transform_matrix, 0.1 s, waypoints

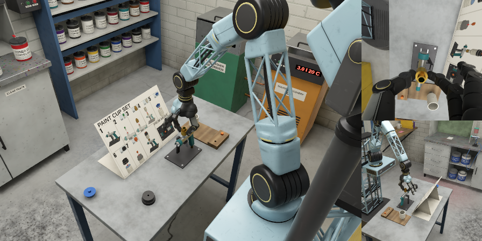R 569 -169 183, 0 0 -100, 99 12 0, 23, tips 0 -25 176, 30 95 176, 0 21 178, -30 98 175. Base. Camera -54 656 1064, 48 -62 -62, -78 -63 2
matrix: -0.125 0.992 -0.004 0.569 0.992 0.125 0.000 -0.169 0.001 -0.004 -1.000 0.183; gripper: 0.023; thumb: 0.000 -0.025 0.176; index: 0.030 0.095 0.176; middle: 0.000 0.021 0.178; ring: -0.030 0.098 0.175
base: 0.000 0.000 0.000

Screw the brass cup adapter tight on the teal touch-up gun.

matrix: 0.562 0.827 -0.003 0.568 0.827 -0.562 -0.003 -0.170 -0.004 -0.001 -1.000 0.184; gripper: 0.008; thumb: 0.000 -0.007 0.168; index: 0.030 0.094 0.176; middle: 0.000 -0.008 0.165; ring: -0.030 0.097 0.176
